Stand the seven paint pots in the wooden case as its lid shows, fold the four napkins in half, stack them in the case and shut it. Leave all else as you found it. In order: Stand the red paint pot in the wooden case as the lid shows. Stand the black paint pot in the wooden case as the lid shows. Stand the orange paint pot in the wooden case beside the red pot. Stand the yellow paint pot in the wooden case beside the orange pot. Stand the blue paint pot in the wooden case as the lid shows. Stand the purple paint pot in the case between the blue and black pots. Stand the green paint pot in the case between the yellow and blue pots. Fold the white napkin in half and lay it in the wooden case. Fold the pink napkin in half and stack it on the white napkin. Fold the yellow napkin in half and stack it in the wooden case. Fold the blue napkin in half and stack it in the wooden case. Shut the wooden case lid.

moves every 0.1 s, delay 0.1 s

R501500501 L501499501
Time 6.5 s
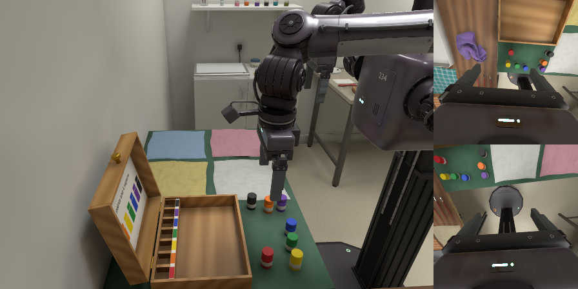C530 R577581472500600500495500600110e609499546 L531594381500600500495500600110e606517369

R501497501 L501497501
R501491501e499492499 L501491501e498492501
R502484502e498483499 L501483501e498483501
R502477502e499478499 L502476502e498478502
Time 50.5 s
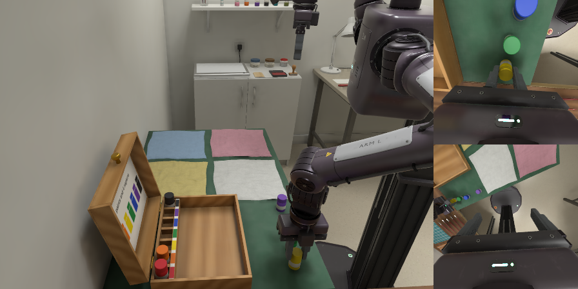C530 R567556494500600500525500597110e620474555 L556659389500600501600500506029e597544346

L501465500
L496465501
L489470502
L473481504
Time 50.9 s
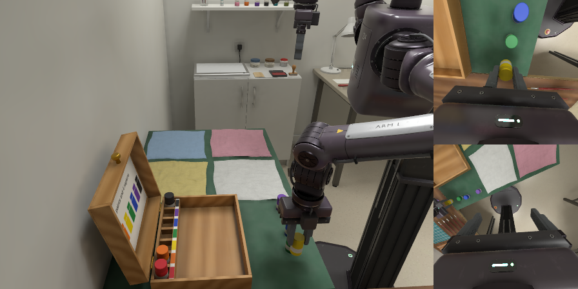C530 R567556494500600500525500597110e620474555 L554645388499600501600501506029e604543345

L457492506
L450497507
L449497507
L451497507
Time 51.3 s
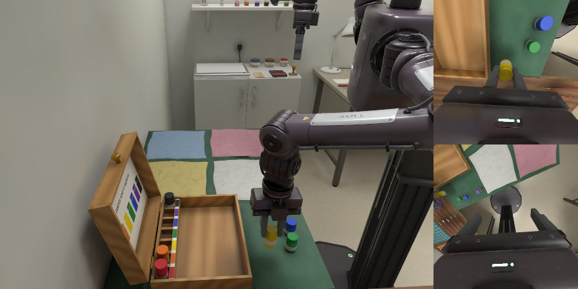C530 R566556494500600500525500597110e619474555 L535642391500600501600500506029e591544347

L452496507e458501517
L451496507e458498520
L450496507
L450497507
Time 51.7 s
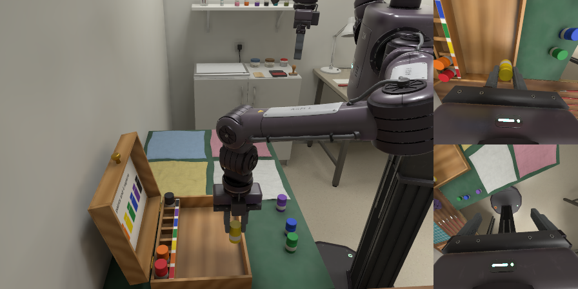C530 R567556494500600500525500597110e620474555 L513641393500600501600500506029e573544354

L451497507
L451497506
L453497506
L460499505
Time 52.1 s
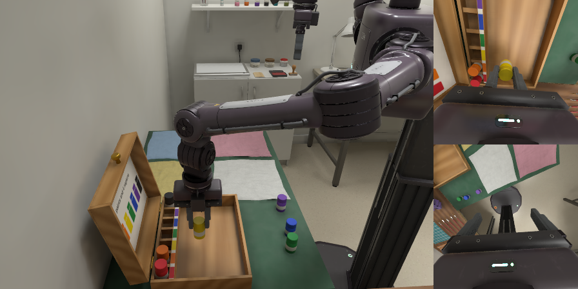C530 R567556494500600500525500597110e620474555 L490640395500600501600500506029e556545366

L467502503
L472506501
L475509500
L481510499
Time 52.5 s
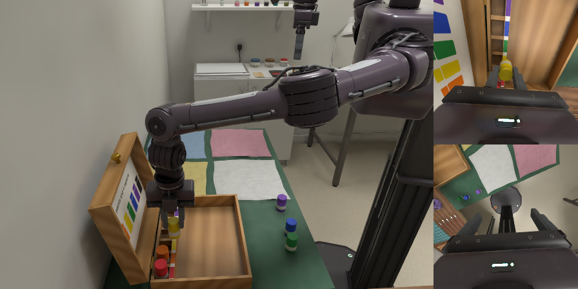C530 R567556494500600500525500597110e620474555 L475642396500600501600500506029e545547380

L486509500
L493510500
L500509500
L503505500
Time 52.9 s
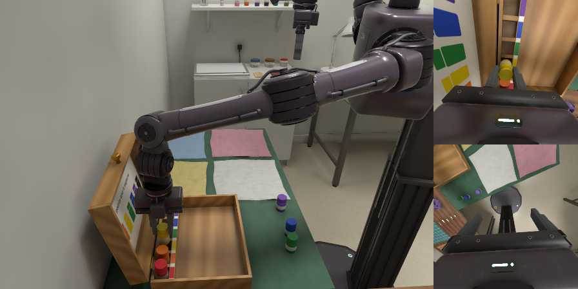C530 R567556494500600500525500597110e620474555 L470647396500600501600500506029e540551392

hold
hold
hold
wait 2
L503498501
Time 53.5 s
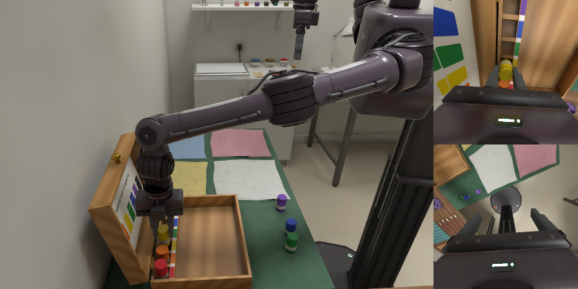C530 R567556494500600500525500597110e620474555 L470648396500600501600500506029e540552392

hold
hold
hold
L504501500
L505504499
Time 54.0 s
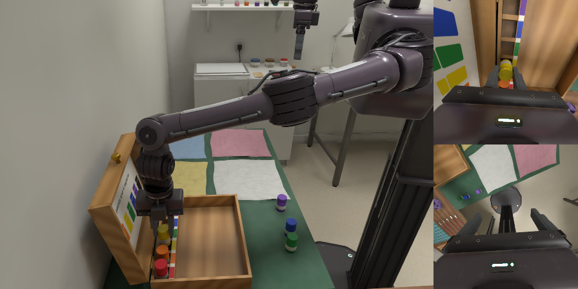C530 R567556494500600500525500597110e620474555 L470648396500600501600500506029e540552392

L504506499
L503507500
L502508501
L503508501
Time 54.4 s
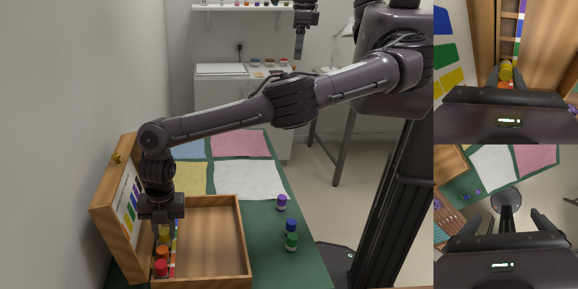C530 R567556494500600500525500597110e620474555 L470651396499600501600501506029e540554391

L503506501
L503506501
hold
hold
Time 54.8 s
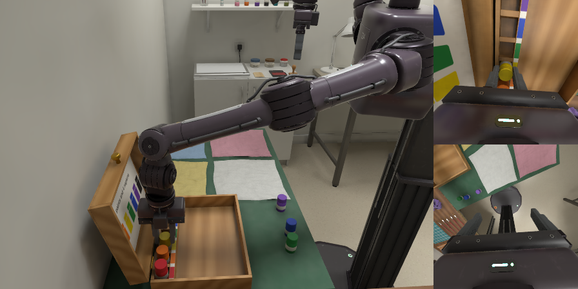C530 R567556494500600500525500597110e620474555 L470655396499600501600501506029e540556393

L503500500500500500515
hold
hold
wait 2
L501498501
